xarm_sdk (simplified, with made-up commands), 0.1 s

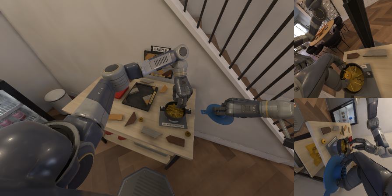R 496 -225 157, 56 14 -82, -23 97 1, 45, tips 15 15 124, 24 75 125, 6 75 126, -10 42 56, -22 42 51. L 483 -5 156, 0 0 -100, 83 56 0, 37, tips 14 -21 124, 24 -73 125, 6 -73 125, -10 -40 66, -21 -39 60. Base. Head 20 47. Camera 109 25 556, 64 24 -73, 34 -94 0
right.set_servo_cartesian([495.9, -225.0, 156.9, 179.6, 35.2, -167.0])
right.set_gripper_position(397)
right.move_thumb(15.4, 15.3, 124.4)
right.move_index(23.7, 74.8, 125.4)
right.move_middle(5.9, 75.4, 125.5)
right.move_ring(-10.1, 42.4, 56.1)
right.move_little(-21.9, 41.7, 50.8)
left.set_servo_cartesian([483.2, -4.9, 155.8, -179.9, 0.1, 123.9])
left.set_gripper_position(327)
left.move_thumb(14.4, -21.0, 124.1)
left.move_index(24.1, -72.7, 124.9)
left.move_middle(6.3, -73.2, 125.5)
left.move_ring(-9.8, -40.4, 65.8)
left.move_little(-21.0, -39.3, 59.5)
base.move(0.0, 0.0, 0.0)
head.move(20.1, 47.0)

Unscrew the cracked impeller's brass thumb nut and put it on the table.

right.set_servo_cartesian([496.0, -225.0, 157.0, 180.1, 35.2, -167.2])
right.set_gripper_position(267)
right.move_thumb(16.4, 38.5, 120.5)
right.move_index(22.6, 63.6, 123.5)
right.move_middle(5.7, 64.3, 122.5)
right.move_ring(-10.6, 41.9, 56.7)
right.move_little(-21.2, 40.8, 51.4)
left.set_servo_cartesian([485.6, -11.9, 151.2, -179.9, -0.1, 122.3])
left.set_gripper_position(325)
left.move_thumb(14.6, -21.7, 124.2)
left.move_index(24.1, -72.3, 124.8)
left.move_little(-21.6, -39.3, 59.9)
head.move(20.0, 47.0)
